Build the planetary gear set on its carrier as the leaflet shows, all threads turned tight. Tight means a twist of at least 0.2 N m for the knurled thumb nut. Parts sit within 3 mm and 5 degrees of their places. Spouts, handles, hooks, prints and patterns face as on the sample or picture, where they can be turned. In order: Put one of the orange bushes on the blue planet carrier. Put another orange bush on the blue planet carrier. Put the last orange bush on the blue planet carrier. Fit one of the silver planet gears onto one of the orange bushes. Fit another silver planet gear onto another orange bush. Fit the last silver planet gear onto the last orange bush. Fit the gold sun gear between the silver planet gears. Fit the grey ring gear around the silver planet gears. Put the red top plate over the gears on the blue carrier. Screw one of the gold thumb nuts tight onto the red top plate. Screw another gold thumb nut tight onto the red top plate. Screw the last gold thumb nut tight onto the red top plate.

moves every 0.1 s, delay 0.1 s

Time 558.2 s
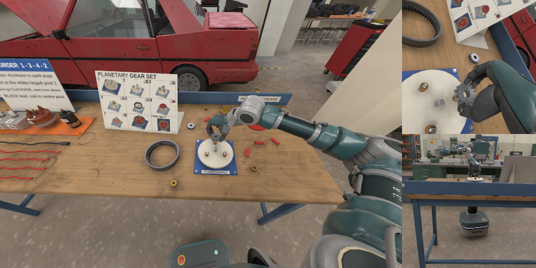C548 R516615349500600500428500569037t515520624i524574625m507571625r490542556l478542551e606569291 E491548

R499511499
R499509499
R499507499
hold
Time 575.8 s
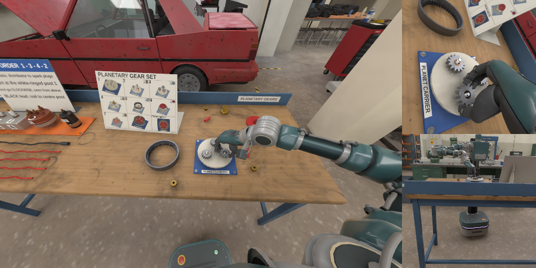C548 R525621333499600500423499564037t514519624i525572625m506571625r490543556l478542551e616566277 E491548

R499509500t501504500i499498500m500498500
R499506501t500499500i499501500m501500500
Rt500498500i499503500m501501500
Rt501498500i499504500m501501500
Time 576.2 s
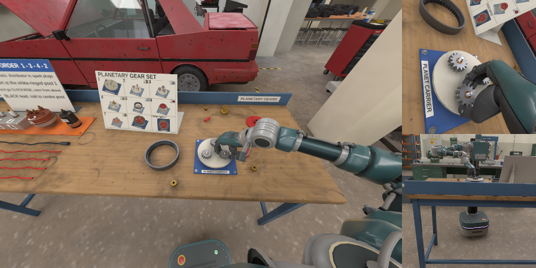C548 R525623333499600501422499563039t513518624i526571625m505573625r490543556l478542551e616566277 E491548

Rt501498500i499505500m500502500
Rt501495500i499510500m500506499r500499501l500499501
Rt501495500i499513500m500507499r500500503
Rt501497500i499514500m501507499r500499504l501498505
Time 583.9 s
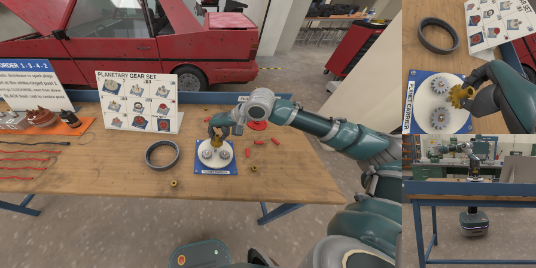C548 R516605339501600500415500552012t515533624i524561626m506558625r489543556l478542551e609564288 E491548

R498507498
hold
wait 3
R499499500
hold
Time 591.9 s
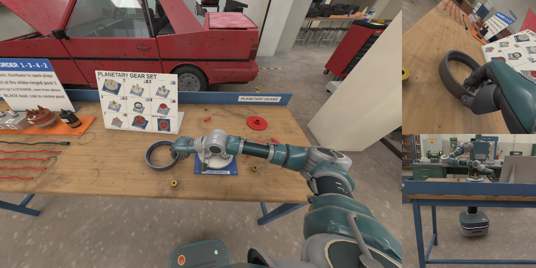C548 R473630332467594509409465524006t515538624i524558625m506559625r490540566l479539560e590589299 E491548

Rt502519492i497487496m499489495r500500498l500500498
Rt504532483i496481492m499483491r500500497
Rt505534481i496480491m499481490r500500497l501500497
Rt505534481r500500497
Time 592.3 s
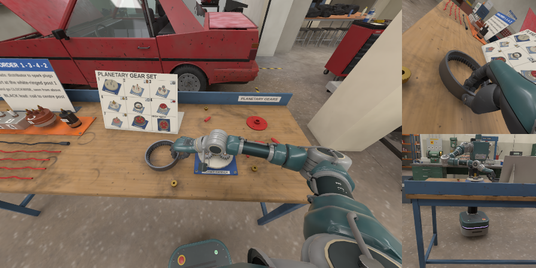C548 R473630332467594509409466524001t515540623i523556625m506557625r490540564l479539558e590589299 E491548

Rr500500497l501500498
Rr500500497l500500498
Rr500500497l500500498
hold
R499498499500500499500i494480490r500501497l500501498
R497492500498500495500
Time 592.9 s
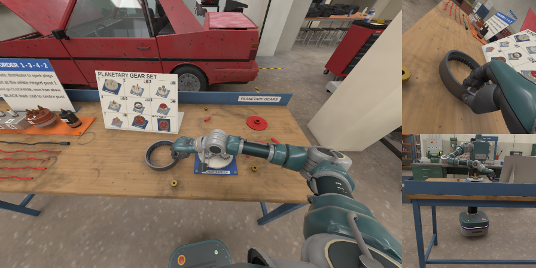C548 R473630332467594509409466524001t515541623i526556625m504557625r490540559l479539554e590589299 E491548

R495485500497500490500
R492478501497500487500t507534481r500501499l500501498
R490476501497500486500
R488474501496500485500
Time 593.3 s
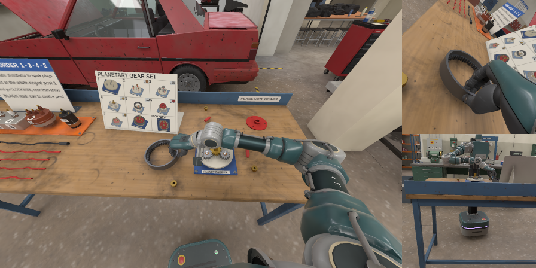C548 R472626332479598505406479525001t513540623i521555625m504557625r490541557l478541552e585585305 E491548

R486474501495500484500r499501499l500501500
R484474502495500483500
R482475503495500482500
R481476503495500482500
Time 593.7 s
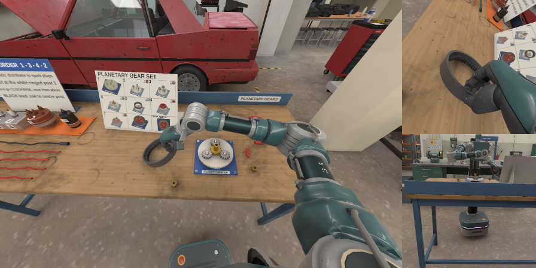C548 R469617333503600499403503526001t513540623i521556625m504556625r490542556l478542551e571576315 E491548

R479478503495500482500
R479480504496500483500
R478482504496500483500
R479484504496500484500
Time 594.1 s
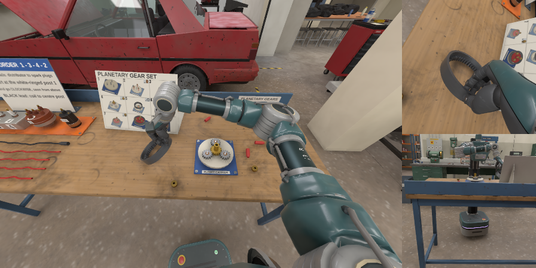C548 R462608335529595492408531525001t513541623i521556625m504556625r490542556l478542551e551565323 E491548

R479486503496500485500
R481489503496500487500
R483489503497499489500
R490484501499499493500t506533481r500501500
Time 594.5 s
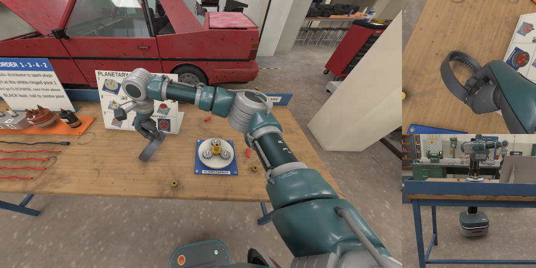C548 R455603337550585486417552522000t513541623i521556625m504556625r490542556l478542551e531557324 E491548

R497477499e491484498
R506468498500499500500t505531483i499478490m501481489e502481500
R513464497500497501500i498476489m501480488
R524467496501491501500t504529484i498474488m500479487
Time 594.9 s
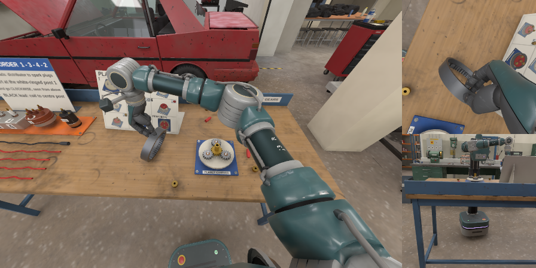C548 R454595337556581485421558520001t514543622i521559626m505558626r490543556l478542551e526551323 E491548

R536474495501485501500e534487503
R545480495500482501500i494478489e545484501
R548483494500482501500e546487499
R547483494500482500500e544494497
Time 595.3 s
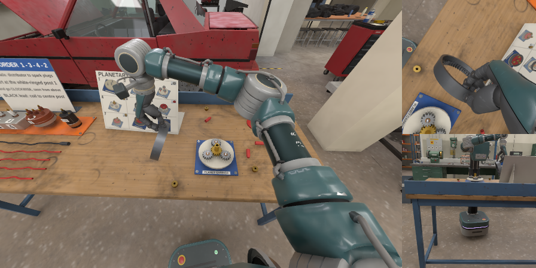C548 R465585336557582495419558508000t514543622i525557626m507559626r490543556l478542551e539545324 E491548

R546483493500481500500e543497495
R546484493500481500500t505529484m497477486e542498493
R546484493499482500500e543490489
R545485494499482500500e544489486
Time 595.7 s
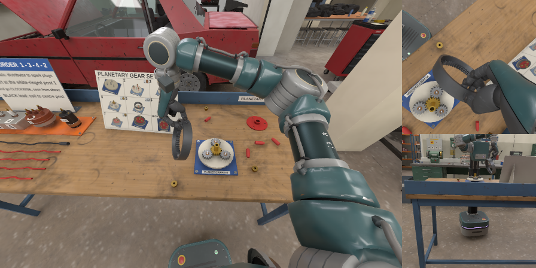C548 R488578335556582513420558483000t514543622i527556625m508559626r490543556l478542551e558542322 E491548

R541488494499483500500e540496486
R533501495499486500500e531506489
R524513497500491500500t506529485e526512491
R512519498500496500500e518513494
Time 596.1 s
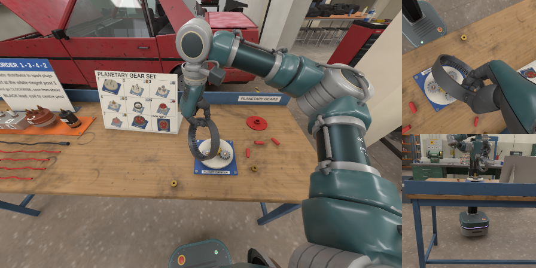C548 R506575334552582526427558464000t514543622i527556625m509559626r490543556l478542551e573540317 E491548

R503517498499499500500e507510498
R498509498e504505499
hold
R499497498t507529484i492478489m496477485
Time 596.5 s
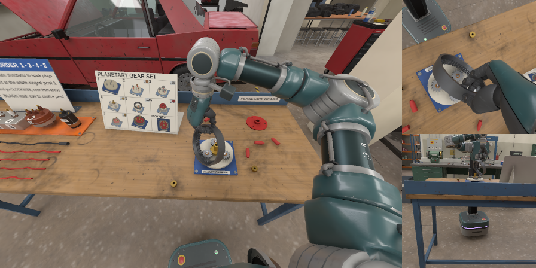C548 R509583334551582528428558461000t515542623i527556625m509559626r490543556l478542551e578544315 E491548

hold
hold
hold
R495501499499498501500
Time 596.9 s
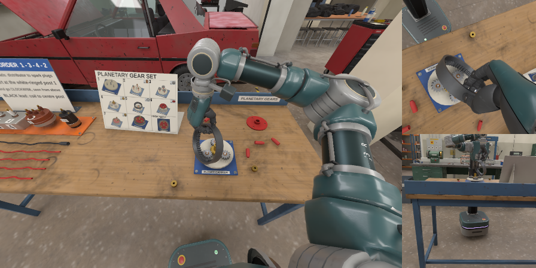C548 R509583334551582528428558461001t515543622i524558626m507559626r490543556l478542551e578544315 E491548

R493504500500496501500
R494506500500496500500
R495505500500497500500
R497506499
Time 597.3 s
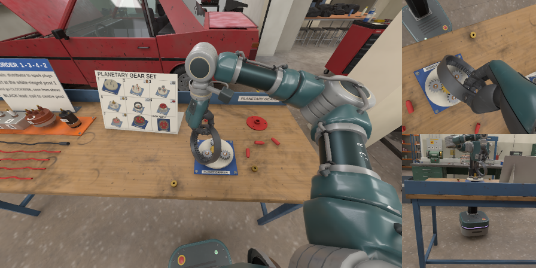C548 R508585334550582529430558458001t515543622i524558626m507559626r490543556l478542551e577545316 E491548

R499506499
R504504501498500504500t507528485i495475488
R509501504496500508500
R515504508493500512500
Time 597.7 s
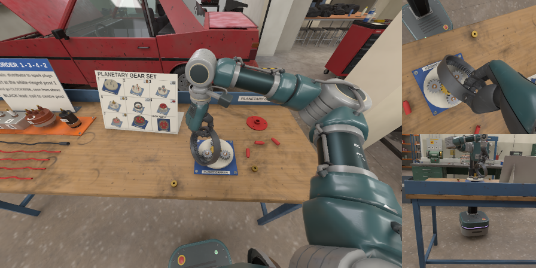C548 R508589335548583530430556457001t515542622i524558626m507558625r490543556l478542551e578548316 E491548

R519507512491500515500
R521509512489500517500
R520511511489500517500
R519512511490500516500
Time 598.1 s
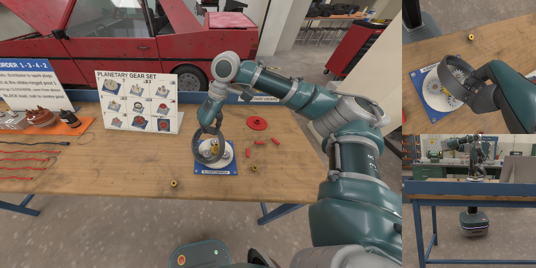C548 R514592339533592521422539452001t515542623i524557626m506558625r490543556l478542551e588554309 E491548

R519512512491500516500
R519511511491500517500
R518513511490500517500
R517515510490500516500e506514492
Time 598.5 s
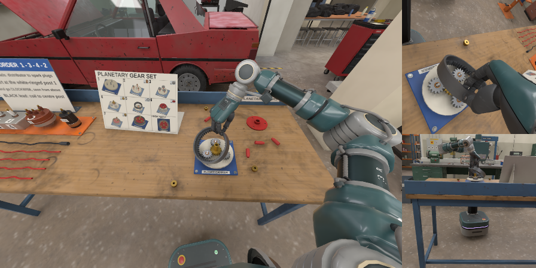C548 R523599344507600504415508447001t515542623i524557626m506558625r490543556l478542551e596561303 E491548

R516516509491500516500e504512494
R514514508492500514500
R512512506493500511500
R508507505495500508500
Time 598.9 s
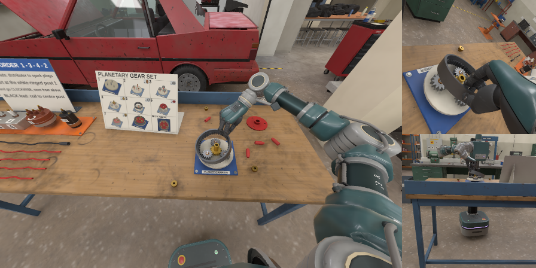C548 R528608348485598490416482448001t515542622i524558626m507558625r490543556l478542551e598568301 E491548

R506503503497501505500t506527486m498477485
hold
R503496501
hold
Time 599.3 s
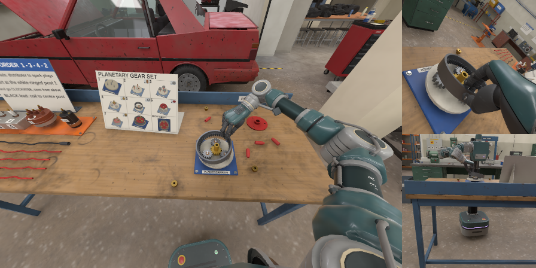C548 R530611349477596485418473450001t515542623i524558626m507558625r490543556l478542551e598571300 E491548

hold
R500494499
R497494498
R498495496500502500500
R500497494500504501500
